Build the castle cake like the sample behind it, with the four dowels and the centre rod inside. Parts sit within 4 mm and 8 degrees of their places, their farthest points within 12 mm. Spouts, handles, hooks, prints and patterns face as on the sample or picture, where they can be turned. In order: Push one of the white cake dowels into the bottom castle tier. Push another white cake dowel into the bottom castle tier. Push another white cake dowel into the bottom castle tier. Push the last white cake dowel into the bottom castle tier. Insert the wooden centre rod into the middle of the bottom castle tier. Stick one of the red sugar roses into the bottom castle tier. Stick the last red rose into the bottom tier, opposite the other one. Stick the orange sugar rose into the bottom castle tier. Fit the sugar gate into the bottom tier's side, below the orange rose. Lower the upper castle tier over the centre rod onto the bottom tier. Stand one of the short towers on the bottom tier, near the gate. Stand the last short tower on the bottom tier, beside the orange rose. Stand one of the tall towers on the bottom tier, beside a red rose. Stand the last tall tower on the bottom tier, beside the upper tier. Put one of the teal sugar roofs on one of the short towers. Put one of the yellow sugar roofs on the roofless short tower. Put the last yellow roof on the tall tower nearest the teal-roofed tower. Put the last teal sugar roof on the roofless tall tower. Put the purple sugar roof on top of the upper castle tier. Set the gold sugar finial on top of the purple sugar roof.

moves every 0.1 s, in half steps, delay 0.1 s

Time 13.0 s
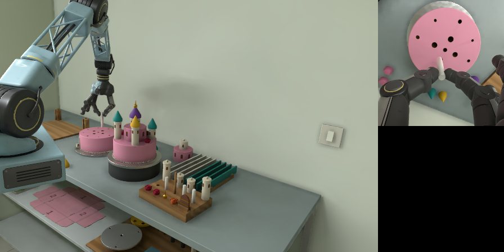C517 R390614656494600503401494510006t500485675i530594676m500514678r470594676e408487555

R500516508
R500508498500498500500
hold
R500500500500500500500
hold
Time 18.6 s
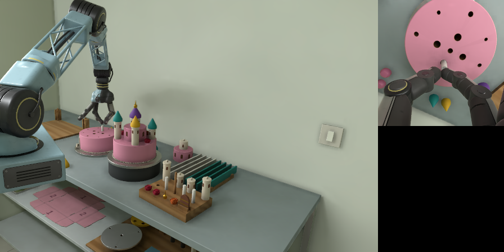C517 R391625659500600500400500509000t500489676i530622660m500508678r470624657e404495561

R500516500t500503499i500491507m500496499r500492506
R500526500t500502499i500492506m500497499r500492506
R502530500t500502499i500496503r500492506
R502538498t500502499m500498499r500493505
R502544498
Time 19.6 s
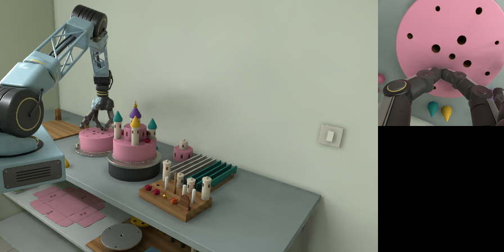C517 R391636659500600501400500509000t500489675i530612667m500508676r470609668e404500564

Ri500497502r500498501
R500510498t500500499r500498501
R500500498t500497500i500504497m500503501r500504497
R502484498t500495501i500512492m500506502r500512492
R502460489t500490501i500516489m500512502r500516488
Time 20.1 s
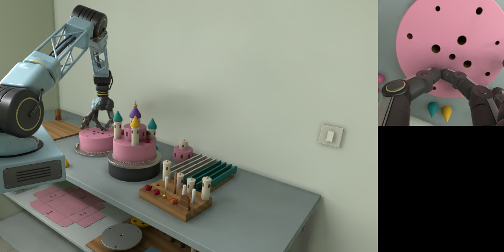C517 R391635659500600500400500509000t500487675i530610668m500509677r470610668e404500564

R505438476t500488501m500513502r500512491
R511426455t500489501i500506495m500512501r500507494
R515422437t500493500m500507500
R517422425t500497500m500503500
R520426420
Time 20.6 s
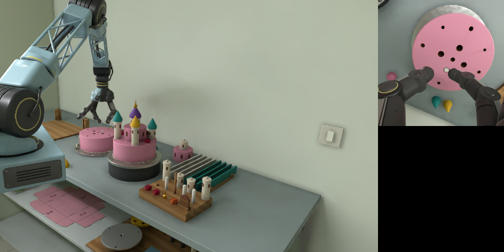C517 R394618648500600501400500509026t500474676i530624658m500524678r470624657e407481550

R524430417m500499500
R527432417
R527434415t500501500e500432422
R529436414
R533440413m500499500
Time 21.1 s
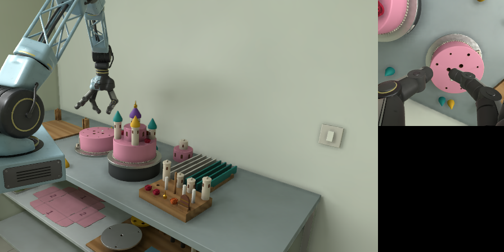C517 R400601628500600502400500509026t500474676i530625657m500524678r470625657e408465533

R538446410
R542452407
R542456407
R546464407
R552472405
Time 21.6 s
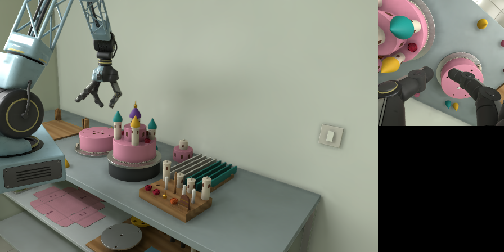C517 R410587605500600502400500509025t500475676i530625657m500523678r470625657e407450509

R554480407
R556488408
R560498408
R565506409
R565514413
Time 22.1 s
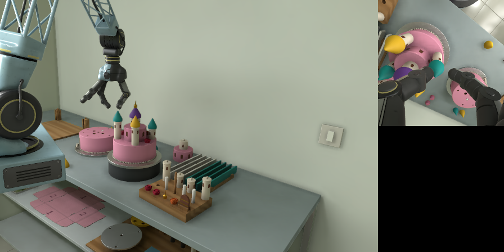C517 R424582579500600501400500509025t500475676i530625657m500523678r470625657e403442489

R566522417
R569528420
R572530424
R572532426
R575536427
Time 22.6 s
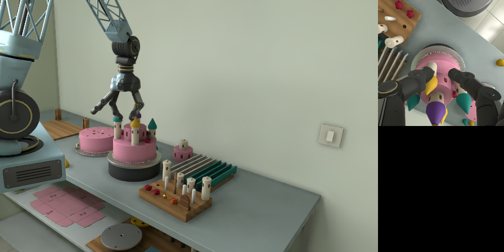C517 R443589557500600501400500509025t500475676i530625657m500523678r470625657e404440481

R575538431
R578540433
R578542435
R579544438498502498500
R580546442
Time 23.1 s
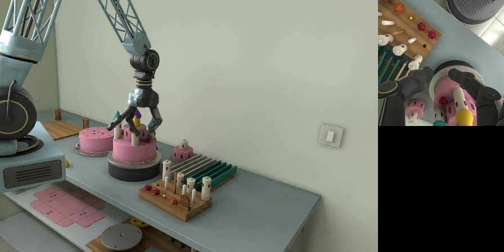C517 R464599538499600501400499509025t500475676i530625657m500523678r470625657e415443479

R580548444e559524506
R580548444e562526505
R581550448e568530502
R582552452e571534499
R582554454e573540497
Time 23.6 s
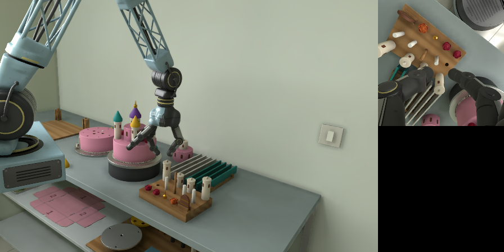C517 R485612523499600500401499510025t500475676i530625657m500523678r470625657e433449479

R583554456e574542495
R581556458e574546495
R576556464e569546496
R565554470e561544497
R541542483
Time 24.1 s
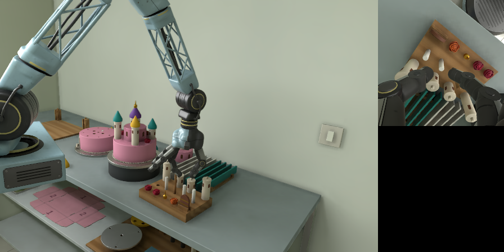C517 R509629511499600500401499510025t500475676i530625657m500523678r470625657e457464477

R519530492
R506514499
hold
hold
hold
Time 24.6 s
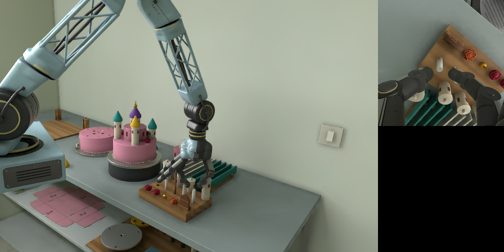C517 R513634509500600500401500510025t500475676i530625657m500523678r470625657e460467478

hold
hold
R498500500
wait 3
R500506502
R502514502
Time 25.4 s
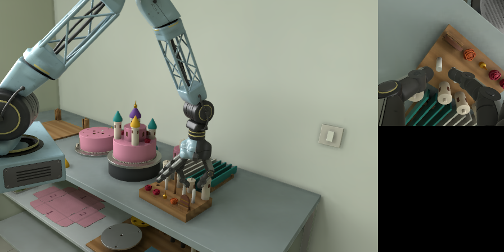C517 R513634509500600500401500510025t500475676i530625657m500523678r470625657e460467478

R502526502
R502532502t500501500m500498500
R500528502m500497499
R500518500t500505498i500498501m500491497r500497503
R500508500t500502500i500500499m500499500r500500501
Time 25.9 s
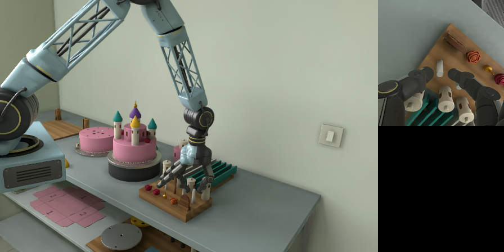C517 R514641510500600500401500510022t500475676i530624657m500521678r470625657e465471480

R500502500t500503499i500499500m500495499r500499501
Rt500499501i500502498m500503501r500501499
Rt500501500i500501500m500498499
Rt500507498i500498502m500488496r500499500
Rt500502501i500501500m500498501r500502498
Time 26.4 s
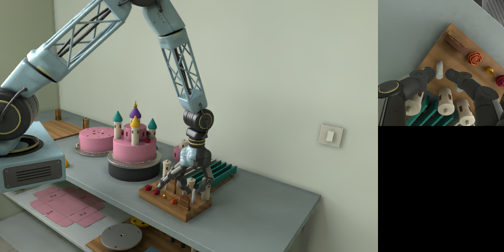C517 R514642510500600500401500510017t500477675i530625657m500518677r470622659e465472480

Rt500503501m500499502
Rt500504499i500500501m500496499r500504496
Rt500512495i500494505m500482491r500499500
Rt500521490i500493506m500469483r500495504
Rt500520491i500490508m500471485r500494505
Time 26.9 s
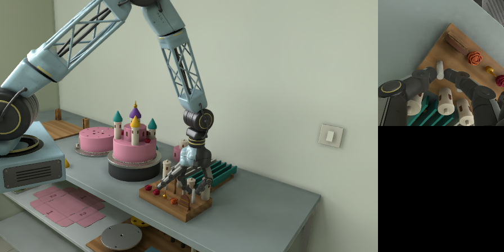C517 R514642510500600500401500510007t500482675i530620661m500513676r470617663e465472480

Ri500493505r500495504
Ri500495504r500496503
Ri500498501
Rr500497502
Ri500499500
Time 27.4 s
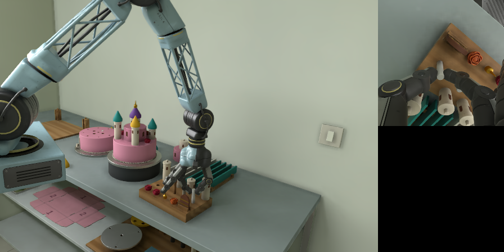C517 R514642510500600500401500510006t500483674i530608670m500512676r470610669e465472480

R500498500i500496503
R500486500i500494504r500499500
R500470500
R500450498i500500499r500498501
R496434499i500501499r500494503
